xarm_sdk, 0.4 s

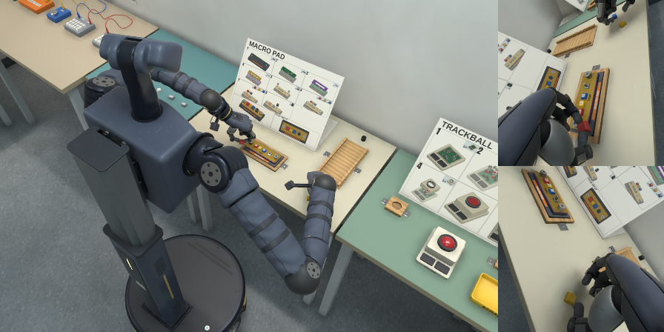R 378 -345 28, 0 0 -100, 83 56 0, 17, tips 17 25 106, 17 69 108, 7 44 74, -10 40 66, -22 39 59. L 412 -20 58, 0 0 -100, -58 82 0, 5, tips 18 -32 107, 18 -60 109, 7 -45 63, -10 -43 56, -22 -42 51. Base. Camera -413 -671 1236, 50 37 -78, 59 -80 -1
right.set_servo_cartesian([378.1, -344.7, 28.1, 179.9, 0.3, 124.0])
right.set_gripper_position(150)
right.move_thumb(16.6, 24.6, 106.0)
right.move_index(17.1, 69.5, 108.0)
right.move_middle(6.6, 43.6, 74.1)
right.move_ring(-9.8, 40.1, 65.8)
right.move_little(-21.6, 39.3, 59.3)
left.set_servo_cartesian([411.6, -19.6, 57.9, -179.9, -0.2, -144.7])
left.set_gripper_position(48)
left.move_thumb(17.9, -31.9, 106.9)
left.move_index(18.3, -59.6, 108.9)
left.move_middle(6.5, -45.2, 62.6)
left.move_ring(-10.0, -42.5, 55.7)
left.move_little(-21.8, -42.0, 50.5)
base.move(0.0, 0.0, 0.0)

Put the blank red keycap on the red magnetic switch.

right.set_servo_cartesian([378.2, -345.1, 27.5, 179.9, 0.3, 124.0])
right.set_gripper_position(154)
right.move_thumb(17.1, 24.3, 106.7)
right.move_index(16.7, 69.6, 108.0)
right.move_middle(6.6, 43.6, 74.2)
right.move_ring(-9.9, 40.1, 65.0)
right.move_little(-21.1, 39.2, 59.4)
left.set_servo_cartesian([432.2, -35.5, 57.5, -180.1, 0.0, -115.3])
left.set_gripper_position(0)
left.move_thumb(18.2, -41.0, 102.5)
left.move_index(20.3, -48.8, 103.0)
left.move_middle(6.6, -44.8, 62.9)
left.move_ring(-10.1, -42.8, 55.5)
left.move_little(-21.5, -42.0, 50.5)
